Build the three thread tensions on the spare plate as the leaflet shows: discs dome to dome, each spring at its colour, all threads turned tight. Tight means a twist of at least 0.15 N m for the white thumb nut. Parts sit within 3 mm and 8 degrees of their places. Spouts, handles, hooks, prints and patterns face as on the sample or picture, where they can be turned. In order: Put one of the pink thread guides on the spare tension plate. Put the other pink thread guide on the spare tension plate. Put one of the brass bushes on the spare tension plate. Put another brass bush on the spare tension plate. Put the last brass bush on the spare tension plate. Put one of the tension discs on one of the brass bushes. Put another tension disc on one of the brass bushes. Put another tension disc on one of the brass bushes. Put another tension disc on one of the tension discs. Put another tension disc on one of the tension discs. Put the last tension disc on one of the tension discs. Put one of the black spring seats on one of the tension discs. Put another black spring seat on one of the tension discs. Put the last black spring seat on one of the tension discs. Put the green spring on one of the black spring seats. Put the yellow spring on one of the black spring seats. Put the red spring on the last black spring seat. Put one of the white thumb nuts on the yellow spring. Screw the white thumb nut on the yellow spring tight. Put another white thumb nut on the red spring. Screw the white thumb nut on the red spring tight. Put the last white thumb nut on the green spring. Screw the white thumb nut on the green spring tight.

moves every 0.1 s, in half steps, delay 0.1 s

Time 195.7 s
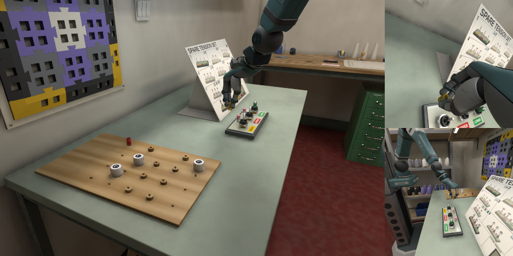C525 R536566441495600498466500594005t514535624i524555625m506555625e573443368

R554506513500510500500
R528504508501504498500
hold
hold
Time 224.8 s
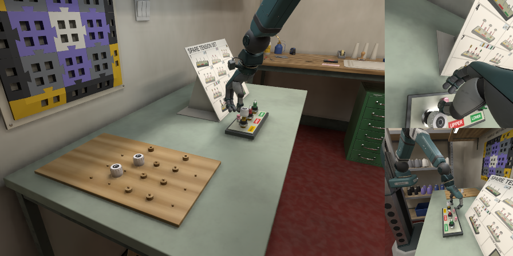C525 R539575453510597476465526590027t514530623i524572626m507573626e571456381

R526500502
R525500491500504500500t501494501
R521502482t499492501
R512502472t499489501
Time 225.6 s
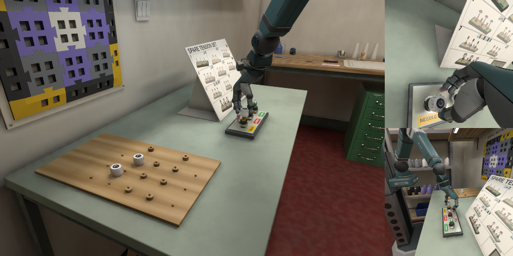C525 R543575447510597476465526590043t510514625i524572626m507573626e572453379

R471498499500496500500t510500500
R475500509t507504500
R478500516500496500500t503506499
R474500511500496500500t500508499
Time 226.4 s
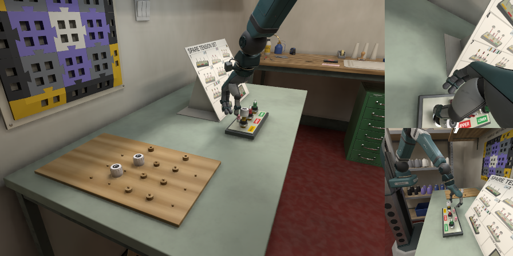C525 R535575445511597476460526588036t517521624i524572626m507573626e569453378

R533498476500506500500
R538492493500508500500
R538488504500508500500
R525490509
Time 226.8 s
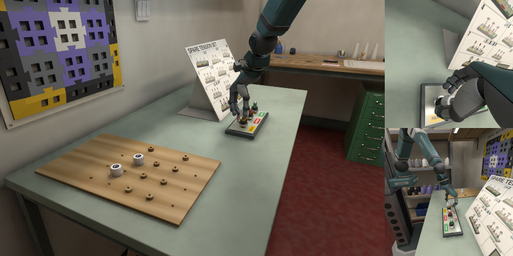C525 R542574443509597476465526590036t515521624i524572626m507573626e573450376

hold
hold
R502500501
hold
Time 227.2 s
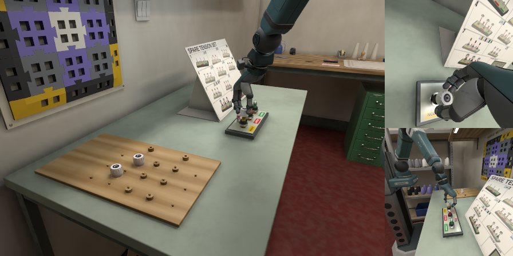C525 R543573443510597476465526590036t515521624i524572626m507573626e573450376

hold
R516508504500504500500
R528514512500508500500
R516510522
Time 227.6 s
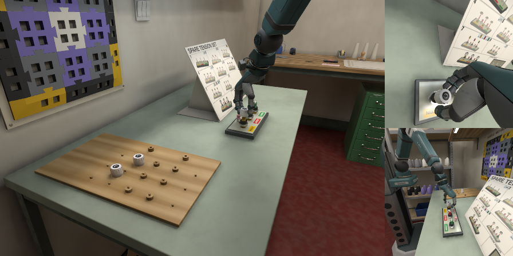C525 R546575444509597476468526591036t515521624i524572626m507573626e574451378

R491502527500500500500
R476500512500494500500
R469500495500492500500
R463500489500492500500t504504500
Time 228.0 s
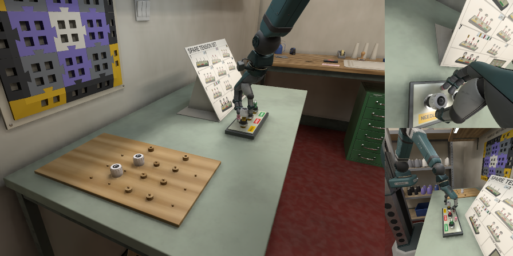C525 R543575447510596475465526590041t510516624i524572626m507573626e573453379

R461500489500492500500t506507500
R479498480502496501500t507510500
R507498474502500501500t505511500
R541498490500508500500t501505500
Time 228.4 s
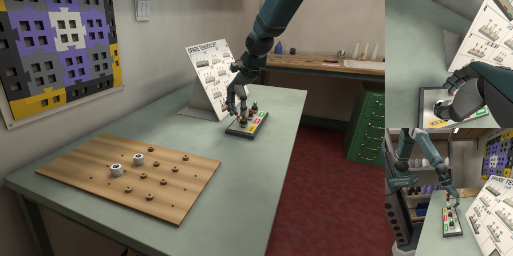C525 R539575443510597476462526589035t517523625i524572626m507573626e571451377

R558500515500514500500t499499500
R533500531t498497500
R499500531500502500500
R476500515500496500500
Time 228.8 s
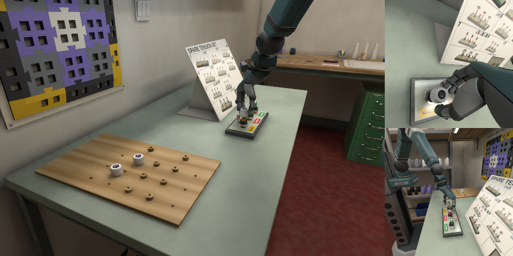C525 R546575447509597476468526591037t515521625i524572626m507573626e574452379

R469500495500492500500
R463500489500492500500
R460500486500492500500t507506500
R479498480t509510500
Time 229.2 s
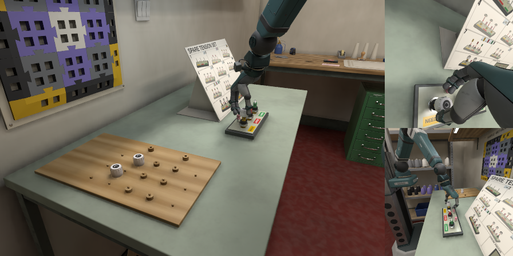C525 R540575445510596476463526589044t510513625i524572626m507573626e571453378

R507498474t508512499
R541500490500508500500t503506499
R558500515500514500500t499500500
R533500531t498497500
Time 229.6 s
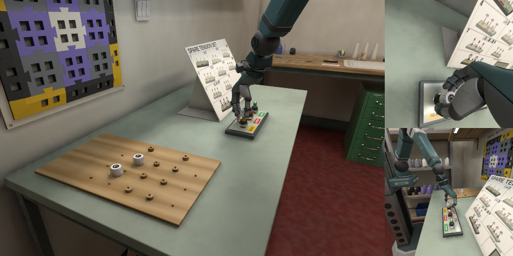C525 R545575444509597476467526591033t517524624i524572626m507573626e574451378

R499500531500502500500
R476500515500496500500t499498500
R468500497500494500500
R463498489500492500500t503504500
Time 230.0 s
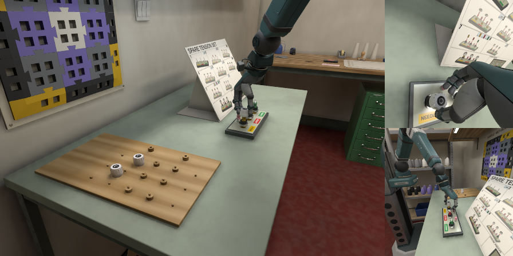C525 R543575447509596475466526590041t509516624i524572626m507573626e573453379

R460498486500492500500t507506500
R478498477t510509500
R505500473t510512500
R541500490500508500500t503505500
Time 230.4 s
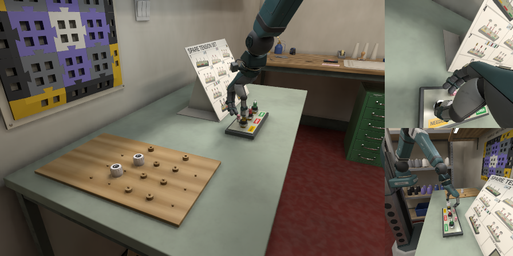C525 R539575443510597476462526589035t517522624i524572626m507573626e571451377

R559500517500514500500t499500500
R535500532t497497500
R499500531500502500500
R476500512500496500500
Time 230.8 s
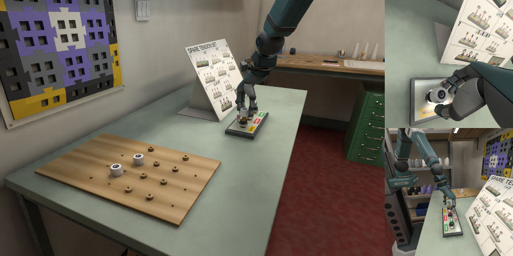C525 R546575447509597475468526591037t515521625i524572626m507573626e574452379

R469500495500492500500
R463498489500492500500t503504500
R460500486502492501500t508505500
R478498477t513507500
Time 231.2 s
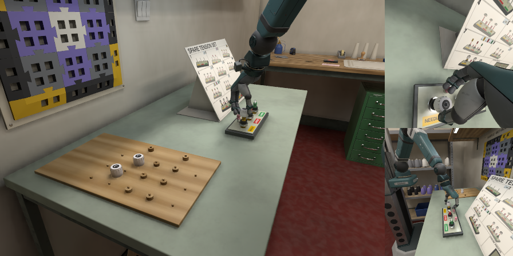C525 R540575445510596476463526589044t505514624i524572626m507573626e571453378

R501496471t515511500
R525494486498504499500t505506500
R533488506498508499500t499500500
R521490511500506500500t497498500
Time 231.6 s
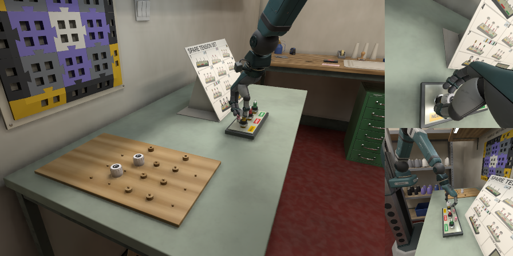C525 R543574443510597476464526590034t518523624i524572626m507573626e573450376

R509496505
hold
hold
R498500499503486495500
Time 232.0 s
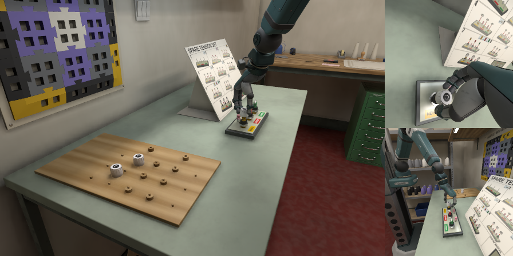C525 R544573443509597476465526590036t516522624i524572626m507573626e573450376

R496500498503472490500
R496500498506464488500
R496500498506464488500
R496500498508464489500
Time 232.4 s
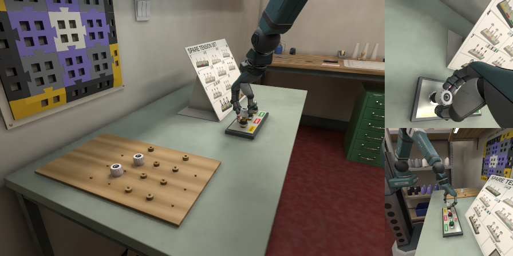C525 R544573443522596483448526581036t516522624i524572626m507573626e572450376

R495500497508466489500
R496500495508466489500
R496500495510466489500
R497500496512466490500
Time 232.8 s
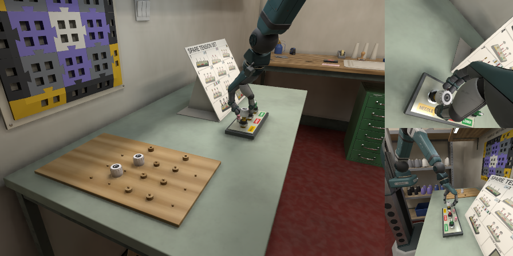C525 R543573443532595497431526567036t516522624i524572626m507573626e572449375

R498500495513466489500
R498500495513466489500
R498502495514470491500
R499500497510480494500
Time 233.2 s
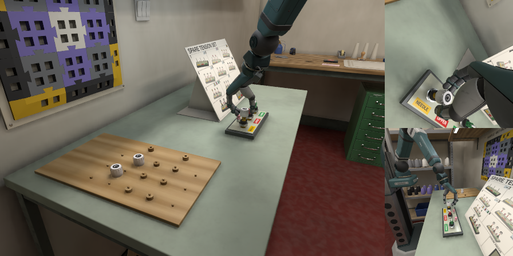C525 R543573443538591514418526552036t516522624i524572626m507573626e571448374

hold
hold
Rt499505500i500494500m500494500
hold
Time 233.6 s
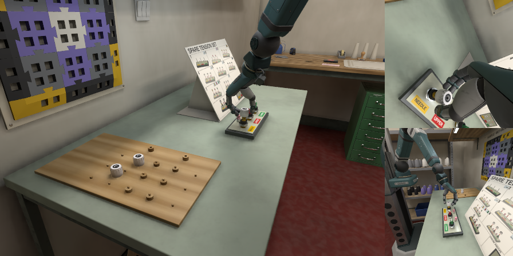C525 R543573443538591517417526549034t515522624i524571626m507571626e571448373

Ri500494499m500494499
Rt500504500i499498499m500494499
Rt500504500i499499500m500494500
R500500500t500499500
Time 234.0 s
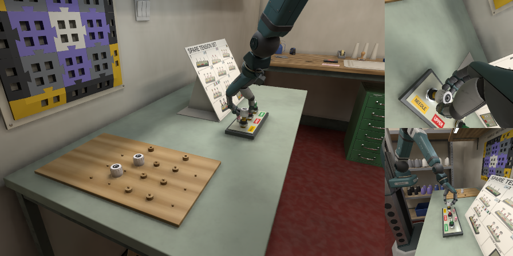C525 R543573443538591517417526549024t515527625i524568625m507564626e571448373

Rt501504499i500497499m500499499
Rt501514496i499492498m499495497
Rt502517495m499494496
Ri499493498
Rt502516496i499491498m500494498
Rt502517495m500494498
Rt502519494i499490497m500493497
Rt503522493i498489497m500492497
Rt503523493i498488497
Ri498489497
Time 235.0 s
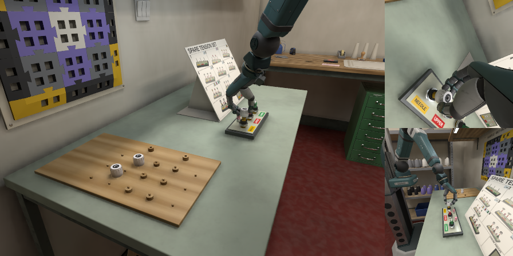C525 R543573443538591517417526549021t514528624i524566625m506562624e571448373

R500500500497502501500
R501500503494514503500
R501500503487526507500
R503500504485534510500
R503500504485536510500
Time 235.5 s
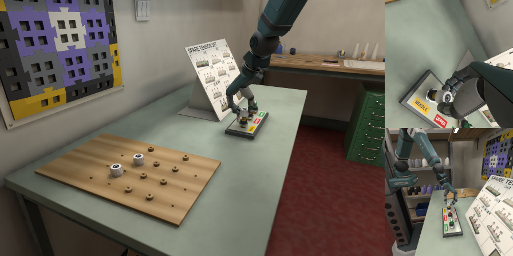C525 R543573443536593507422526557021t513528624i524565625m506562624e571449374

R504500505487536511500
R504500505487536511500
R504500505490536511500t507524492m500490496
R507500504490536511500
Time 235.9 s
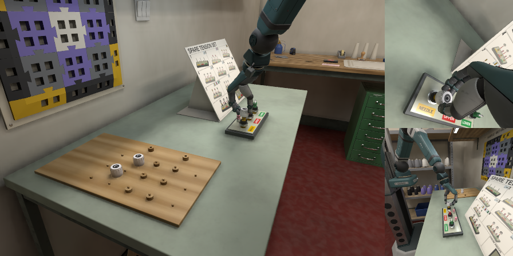C525 R543573443528596491437526573021t511528624i524564625m506563625e572450376

R507500504490538511500
R505502503492538511500
R506502501494538512500t510523492
R506502501494536512500
